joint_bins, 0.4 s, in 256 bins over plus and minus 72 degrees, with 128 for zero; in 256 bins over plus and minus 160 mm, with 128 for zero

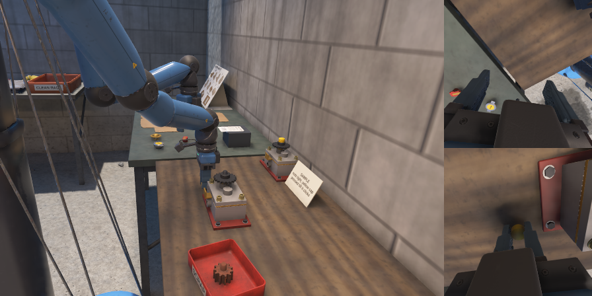R joints -46 29 43 0 -71 46, 427 140 26, 0 0 -100, 0 -100 0, 23. L joints 23 -1 111 0 -109 -67, 396 348 170, 0 0 -100, -70 -71 0, 94. Torso joints 823. Base. Camera 257 -781 517, 22 91 -36, 97 -22 4

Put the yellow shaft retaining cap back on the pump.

135 115 174 128 96 121 1 128 128 128 128 128 128 255 128 128 128 128
